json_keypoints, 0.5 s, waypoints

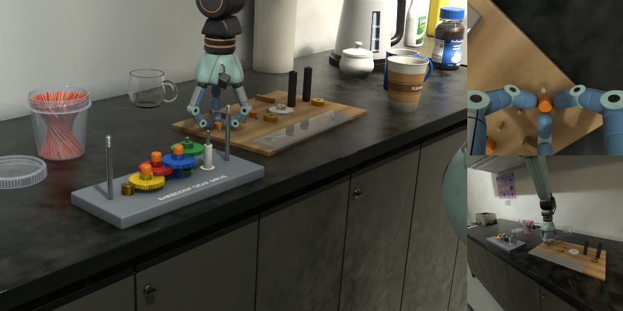R 511 157 15, 0 0 -100, 91 42 0, 22, tips 0 -19 132, 17 9 133, -17 9 132. Base. Camera -505 1048 447, 69 -64 -34, -67 -74 3
{"arm": {"points": [510.7, 156.7, 134.8, 491.9, 148.0, 14.7, 530.4, 165.7, 14.9], "thumb": [0.0, -19.3, 132.0], "index": [16.6, 9.5, 132.5], "middle": [-16.8, 9.2, 132.2]}, "base": [0.0, 0.0, 0.000]}

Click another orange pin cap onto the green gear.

{"arm": {"points": [510.6, 156.6, 132.8, 495.8, 149.8, 12.7, 526.6, 163.9, 12.9], "thumb": [0.0, -14.3, 132.0], "index": [12.6, 7.5, 132.5], "middle": [-12.8, 7.2, 132.2]}, "base": [0.0, 0.1, 0.000]}
